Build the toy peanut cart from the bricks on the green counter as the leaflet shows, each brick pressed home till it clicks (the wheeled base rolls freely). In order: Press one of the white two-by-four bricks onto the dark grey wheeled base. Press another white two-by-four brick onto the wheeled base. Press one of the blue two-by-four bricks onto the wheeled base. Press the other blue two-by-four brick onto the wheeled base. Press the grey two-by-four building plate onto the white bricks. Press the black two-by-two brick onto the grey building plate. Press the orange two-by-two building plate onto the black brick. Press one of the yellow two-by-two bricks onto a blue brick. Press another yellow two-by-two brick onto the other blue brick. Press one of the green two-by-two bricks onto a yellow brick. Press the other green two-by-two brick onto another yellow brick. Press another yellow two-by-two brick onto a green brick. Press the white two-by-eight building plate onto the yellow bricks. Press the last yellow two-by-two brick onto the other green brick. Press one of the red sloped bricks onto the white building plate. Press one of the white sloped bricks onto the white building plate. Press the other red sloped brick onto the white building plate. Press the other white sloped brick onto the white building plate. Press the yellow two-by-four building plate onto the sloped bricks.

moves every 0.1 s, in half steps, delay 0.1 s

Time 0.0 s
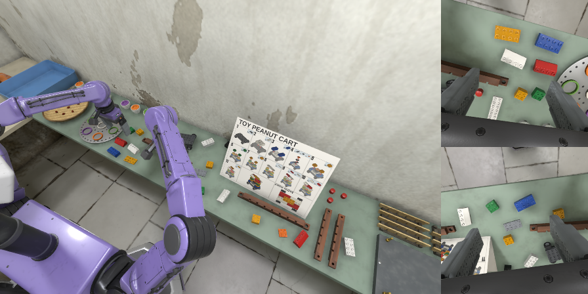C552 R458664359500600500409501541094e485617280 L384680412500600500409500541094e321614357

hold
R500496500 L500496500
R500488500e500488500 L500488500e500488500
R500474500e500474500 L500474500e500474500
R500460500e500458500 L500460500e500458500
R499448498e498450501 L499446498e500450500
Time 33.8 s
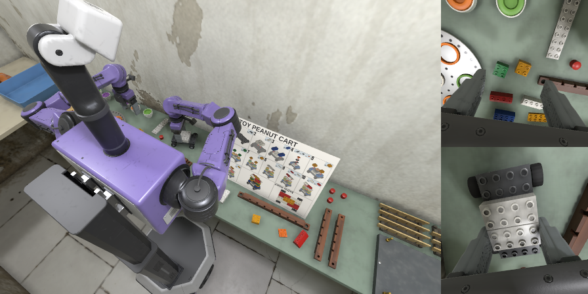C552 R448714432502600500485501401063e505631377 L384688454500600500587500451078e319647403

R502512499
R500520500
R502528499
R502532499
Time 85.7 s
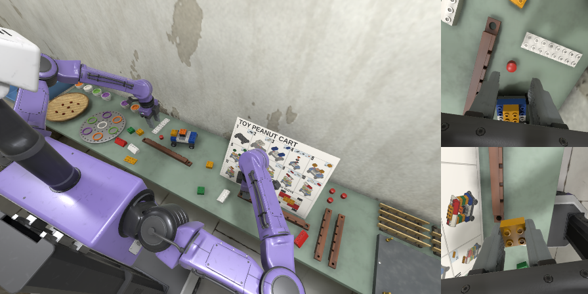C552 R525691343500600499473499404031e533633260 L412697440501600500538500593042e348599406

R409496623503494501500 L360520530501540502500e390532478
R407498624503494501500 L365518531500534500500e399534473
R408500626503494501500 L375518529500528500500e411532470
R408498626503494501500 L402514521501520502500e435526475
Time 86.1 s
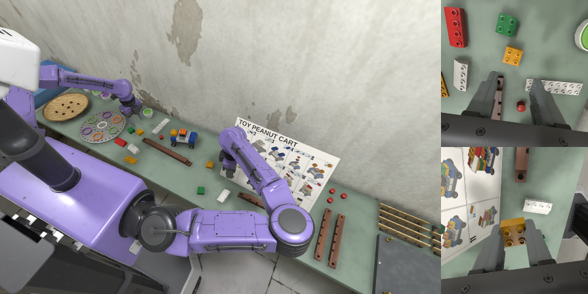C552 R509689365501600499476499403031e539618288 L388700445501600500559499580046e327605403

R408498626503494501500 L433510515501512502500
R410498625503494501500e444484646 L467504508501506502500
R410500627503494501500e433496639
R410500627503494501500e424504629 L498500501
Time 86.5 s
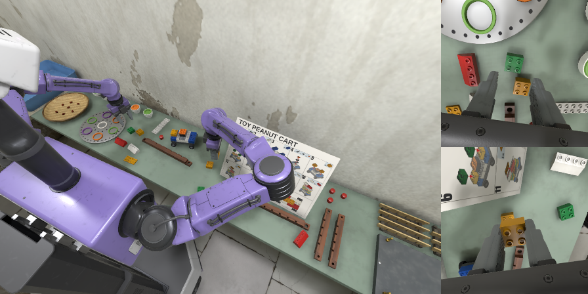C552 R493689387501600499480499402031e532611317 L374703449501600500567499574046e318609399

R410500627503494501500e412506620
R410504627e402514613
R410510625503496501500e393528606
R416522617503496501500e391542593
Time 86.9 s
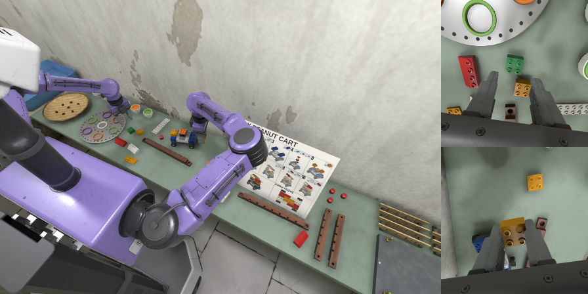C552 R477689409500600499483499401031e517612339 L374703449500600500567500574046e318608399

R426534603e396550575
R453542570504498499500
R476544537
R496530514
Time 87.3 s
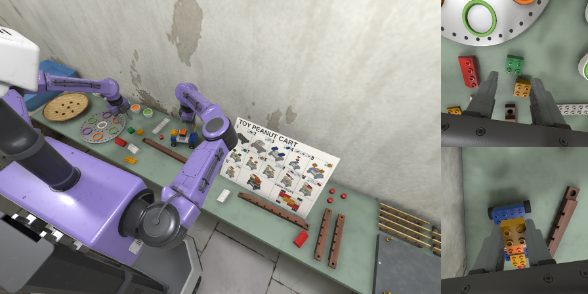C552 R464694428499600498485498401031e499620354 L373703449500600500567500574046e318608399

hold
hold
R502502499
hold
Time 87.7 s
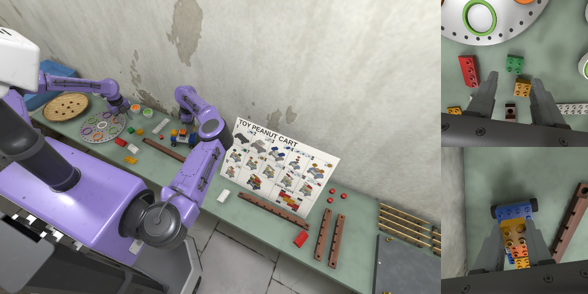C552 R463698429500600500485500401031e497622355 L374703449500600500567500574046e318608399

R500504500
R502518499499500498500
R502534499
R502546499499500496500
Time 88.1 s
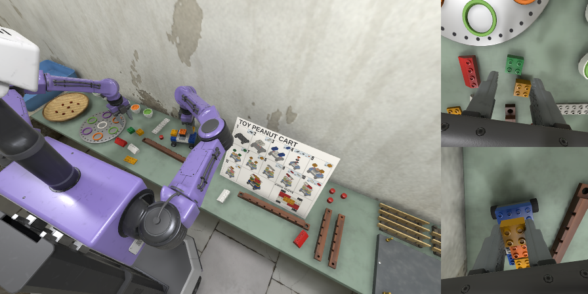C552 R463699429500600500485500401031e497623355 L374703449500600500567500574046e318608399

R502546499 L498504501
R500536500 L498520501
R500522500 L496540501500498500500
R500518500 L498554501
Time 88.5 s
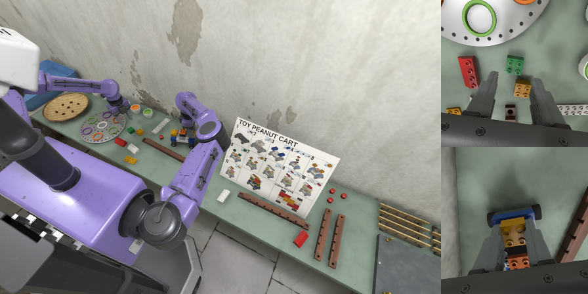C552 R463707429502600499485499401031e495626356 L373704449500600500567500574046e318609400

R500522500 L499560498
R500530500e500522500 L500558500e513526515
R502532499 L501554502
R504520499 L501548504
